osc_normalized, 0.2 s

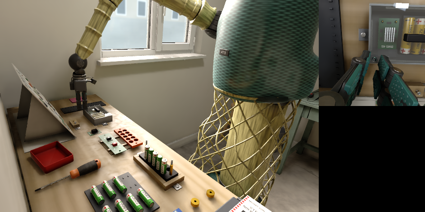R 807 -337 57, 0 0 -100, 2 100 0, 17. Base. Camera 872 729 484, -41 -83 -38, -91 42 6

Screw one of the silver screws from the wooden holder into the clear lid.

[-0.008, 0.038, 0.000, -0.007, -0.005, 0.715, 0.69, 0.000, 0.000, 0.000]
